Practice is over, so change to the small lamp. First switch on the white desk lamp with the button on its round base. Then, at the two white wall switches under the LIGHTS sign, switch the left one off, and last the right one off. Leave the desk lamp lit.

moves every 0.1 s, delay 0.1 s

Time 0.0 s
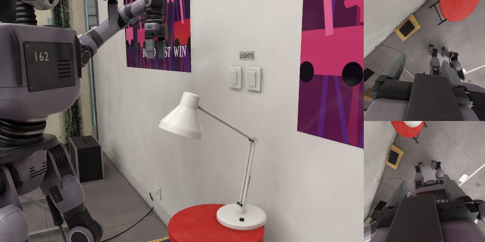C510 R440473516500600500465500406094e391432464 L474499590500600501465501406094e429453647

hold
R500501500 L500501500
R500504500e500504500 L500504500e500504500
R500509500e500509500 L500509500e500509500
R500514500e500515500 L500514500e500514500
R500517500e500518500 L500517500e500518500
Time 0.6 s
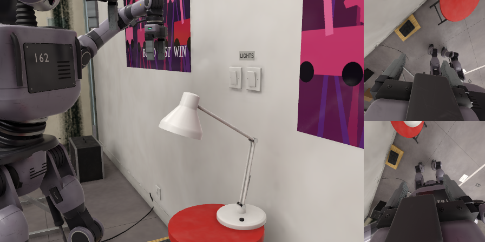C510 R440475516500600500466500406094e391434464 L474501590500600501466501406094e429454647

R500521500e500521500 L500521500e500521500
R500525500e500522499 L500525500e500523501
R500527500e501523498 L500527500e501524501
R500524500e501522499 L500524500e500522501
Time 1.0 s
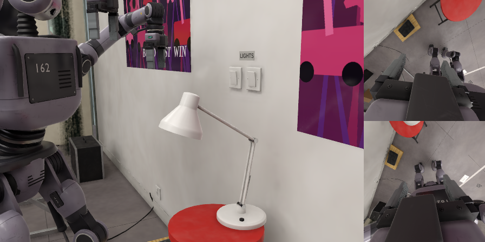C510 R440484516500600500466500406094e391442463 L474509590500600501466501406094e429463647

R500521500e500521500 L500521500e500521500
R500520500e500521500 L500520500e500521500
R500521500e500521500 L500521500e500521500
R500521500e500521500 L500521500e500520500
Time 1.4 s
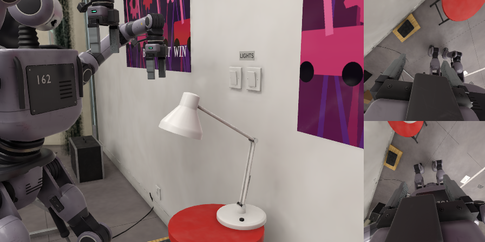C510 R440494516500600500466500406094e392454463 L474520590500600501466501406094e429474647

R500521500e500521500 L500521500e500521500
R500520500e500521500 L500520500e500521500
R500520500e499521501 L500520500e500521500
R500521500e499521500 L500521500e500521500
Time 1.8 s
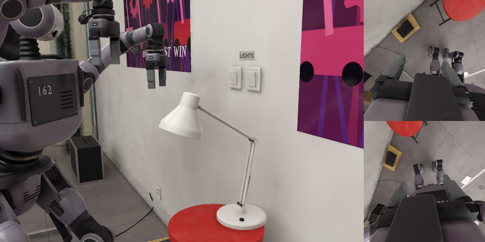C510 R440502516500600500466500406094e392460463 L474528590500600501466501406094e429481647

R500521500e500521500 L500521500e500521500
R500522500e500521499 L500522500e500521500
R500521500e500521500 L500521500e500521500
R500520500e500521500 L500520500e500521500
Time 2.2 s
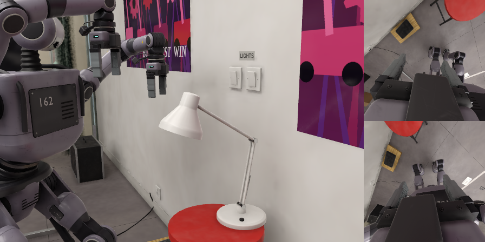C510 R440511516500600500466500406094e392469463 L474537590500600501466501406094e429490647

R500520500e500521500 L500521500e500521500
R500520500e500521500 L500520500e500521500
R500521500e500521500 L500520500e500521500
R500521500e500521500 L500521500e500521500
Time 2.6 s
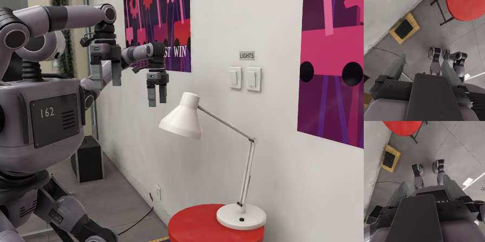C510 R440521516500600500465500406094e392480463 L474547590500600501466501406094e429501647

R500521500e500521500 L500521500e500521500
R500521500e500521500 L500521500e500521500
R500521500e500521500 L500521500e500521500
R500522500e500521500 L500522500e500521500
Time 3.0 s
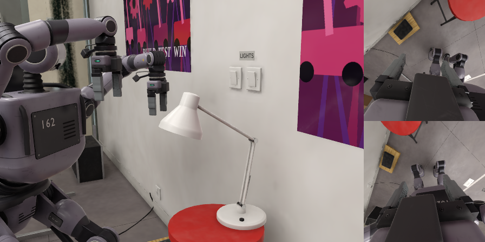C510 R440529516500600500466500406094e392487463 L474555590500600501466501406094e429508647

R500521500e500521500 L500521500e500520500
R500520500e500521500 L500520500e500520500
R500518500e499520501 L500518500e500520499
R500516500e499520502 L500516500e499519499
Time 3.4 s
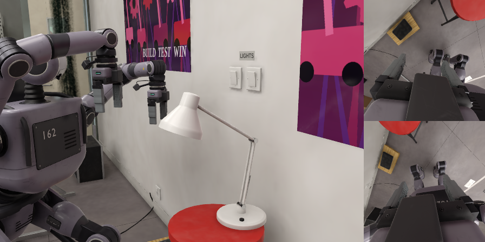C510 R440539516500600500466500406094e392498463 L474565590500600501466501406094e429519647

R500511500e499516502 L500511500e499515499
R500506500e500509501 L500506500e500508499
hold
hold
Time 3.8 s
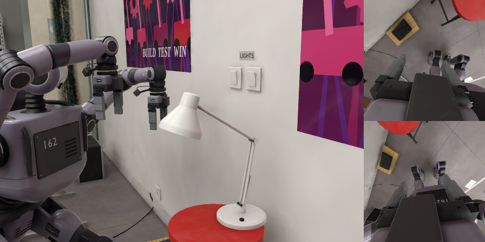C510 R440542516500600500465500406094e391502464 L474568590500600501466501406094e429523647

L499513503497500499460
L499527507493500497460
R500501501 L499541512488499495460
L500550512486498493460
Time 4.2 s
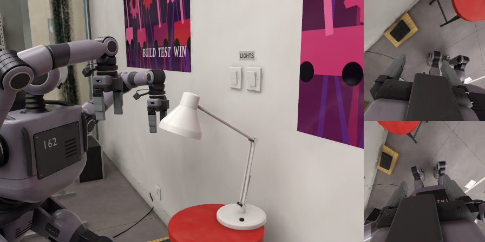C510 R440542516500600500466500406094e391502464 L473576592503600494466496406067e427534655

L500555509485498493460
L501556505486498493460
L503556499487497493460e482588508
L505555492488496493500e478571501
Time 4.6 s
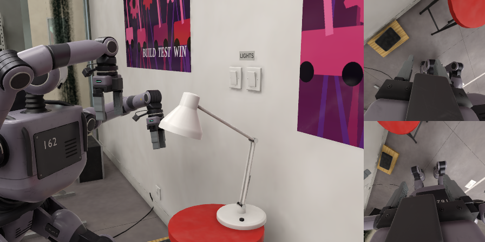C510 R440543516500600500466500406094e391502464 L473595596513596476467481407054e422561663

L509550482489495493464e484542498
L513542472490495493500
L514528470492495495500e510486499
L513515474494496496500e516479498
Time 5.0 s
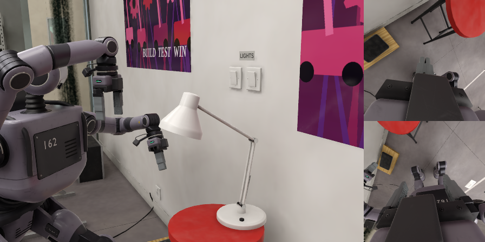C510 R440543516500600500466500406094e391502464 L478618587525588461471468410000e418578663

L512508477495496497500e515499494
L513507476495497497500e514524487
L518505466494496496500e518545476
L523503456494495495500e524554464
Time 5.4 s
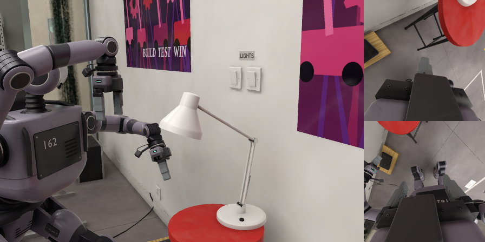C510 R440543516500600500466500406094e391502464 L482622578531585456473464411000e423581660

L526499449494494494500
L528496448494493493500
L530493449495492493500
L531493451495492494500
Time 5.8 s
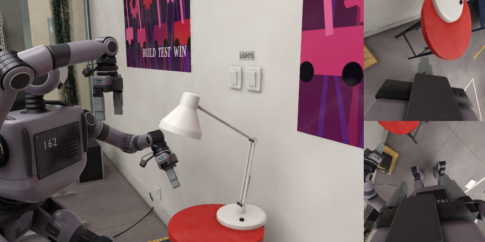C510 R440543516500600500466500406094e391502464 L494622556543577452478457412000e437603637

L532492453496492494500
L534492454497492493500e520511447
L536492455498491493500e519507446
L538494458499491493500e517501447
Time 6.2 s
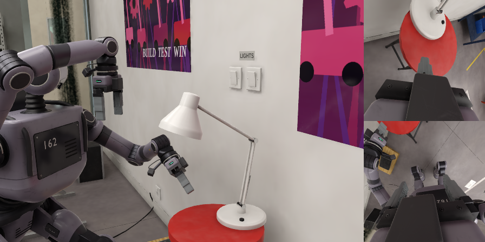C510 R440543516500600500466500406094e391502464 L506619538553571453483455412000e445608621

L541496461500491493500e516495449
L543498463501491493500e515488453
L546502466502491493500e518477459
L548505470502490492500e520468463
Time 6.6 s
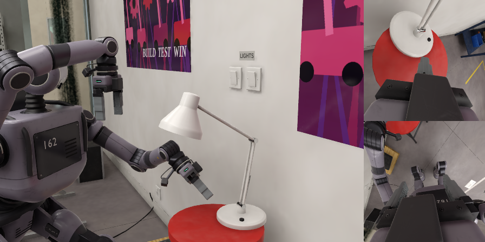C510 R440543516500600500466500406094e391502464 L525617518567564462490457410000e454603595

L547508477503492494500e517465464
L543511484505494497500e511466463
L534510492505496498500e508470468
L525509497504497499500e503477475
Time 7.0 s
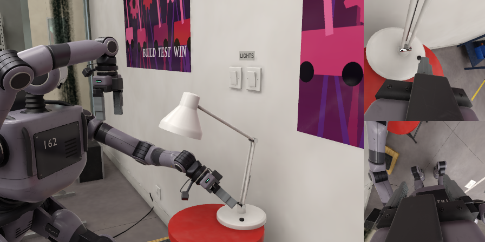C510 R440543516500600500466500406094e391502464 L542620509574561472495463407000e459592582

R500500500 L515506502502498500500e501488486
L507504503e501495495
L502503503e501499501
hold
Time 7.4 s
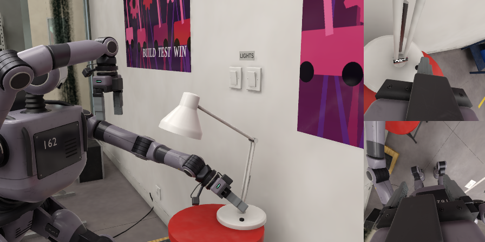C510 R440543516500600500466500406094e391502464 L548622507575561476497467406000e460585575

hold
L499508502
L497516503e501503503
L498519502e500502502
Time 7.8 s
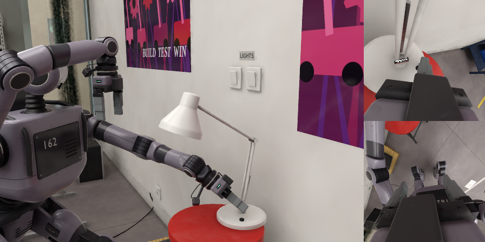C510 R440543516500600500466500406094e391502464 L548623508575561476497466406000e460585576

L500514501e500500499
L500509500e500500498
L500506501e502498499
L500500501e503494502
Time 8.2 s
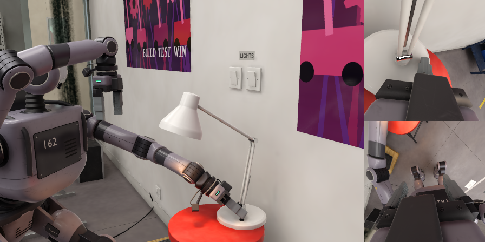C510 R440543516500600500466500406094e391502464 L548628508575561476497466406000e460585576

L499493500e504490504
L495486501
L492484502
L493489503
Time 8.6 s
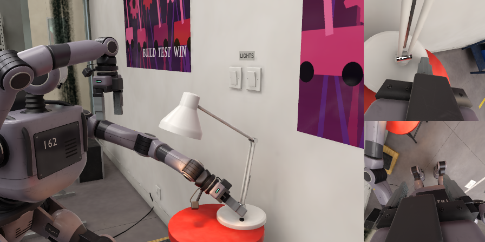C510 R440543516500600500466500406094e391502464 L547625508575561476497466406000e462582578

hold
hold
hold
L492493505
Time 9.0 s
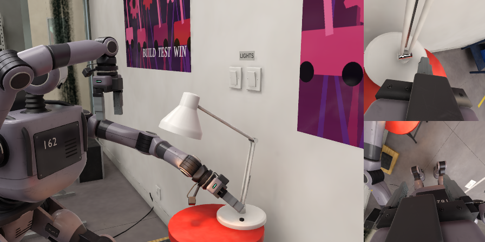C510 R440543516500600500466500406094e391502464 L545622509575561476497466406000e463582581

L483486512
L476476521
L473469526
L477463531
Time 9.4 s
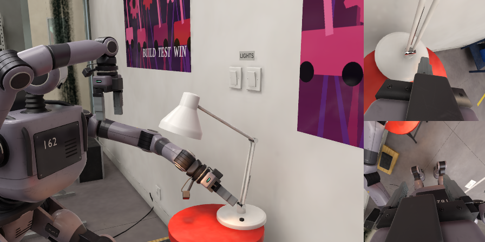C510 R440543516500600500466500406094e391502464 L538615515575561476497466406000e465580595

L483461533501500501500
L490459533
L495457533
L500457535502497498500
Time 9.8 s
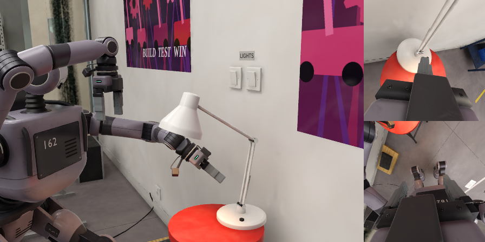C510 R440543516500600500466500406094e391502464 L532600526575561476497466406000e465575607

L504457536505494495500
L507456536508491493500
L509456537509490492500
L509456537509489492500
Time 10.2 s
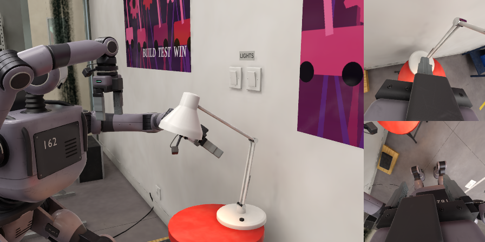C510 R440543516500600500466500406094e391502464 L533582541580558485503472404000e464566615

L509456537509489492500
L510455537509489492500
L510456536510489491500
L510456536510489491500
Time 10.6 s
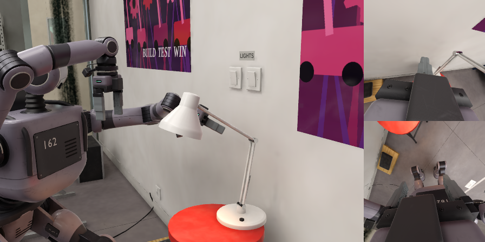C510 R440543516500600500466500406094e391502464 L536563557587549505515484402000e463558618

L510456536509489491500
L509455537509489492500
L508455536509490492500e495478504
L508455535507492493500e493479507
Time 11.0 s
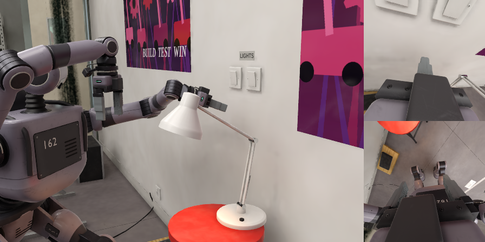C510 R440543516500600500466500406094e391502464 L540545572590536525529495404000e462550619

L507456534505494495500e493482507
L506462530e494485506
L505467526
L504475520
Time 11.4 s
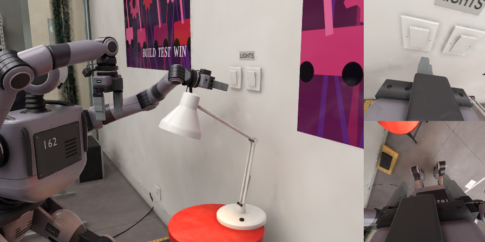C510 R440543516500600500466500406094e391502464 L544525588589527536537500407000e459541622

L503482513
L502491506
L501497502
L500500500
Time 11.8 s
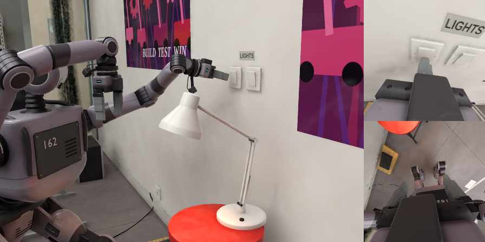C510 R440543516500600500466500406094e391502464 L545519592589527536537500407000e458539623

hold
L501500500
L507500501
L513500502
L514500504
